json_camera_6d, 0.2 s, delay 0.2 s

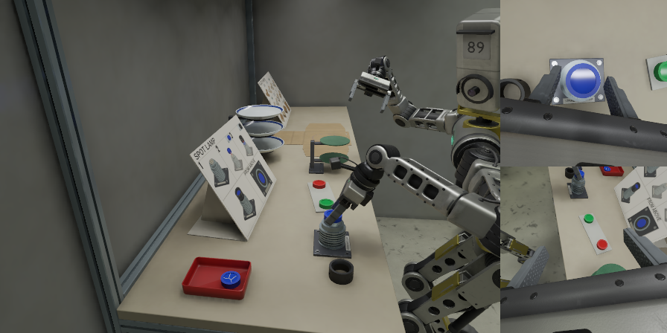R 426 -231 1290, -39 80 -45, -92 -38 12, 110. L 226 126 957, -44 71 55, 41 -38 83, 64. Base. Camera 602, -5 -92 -39
{"right": {"position": [0.426, -0.231, 1.290], "rotation": [0.076, -0.459, -0.885, -0.916, -0.382, 0.120], "gripper": 0.110}, "left": {"position": [0.226, 0.126, 0.957], "rotation": [-0.799, -0.588, 0.126, 0.411, -0.380, 0.828], "gripper": 0.064}, "base": [0.000, 0.000, 0.000]}

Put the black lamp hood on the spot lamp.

{"right": {"position": [0.426, -0.232, 1.290], "rotation": [0.076, -0.459, -0.885, -0.916, -0.383, 0.120], "gripper": 0.110}, "left": {"position": [0.225, 0.112, 0.944], "rotation": [-0.814, -0.569, 0.116, 0.394, -0.395, 0.830], "gripper": 0.085}, "base": [0.000, 0.000, 0.000]}
